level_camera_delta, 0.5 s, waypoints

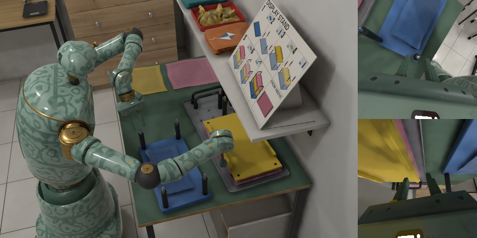R 71 1138 1098, -8 72 69, -94 18 -30, 44. L -243 1088 1164, 25 89 -39, -84 -1 -55, 35. Base. Camera 1237, -5 67 74, 100 7 0

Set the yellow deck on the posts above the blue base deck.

R515508507500500502500 L500481544494504496503 B500500500
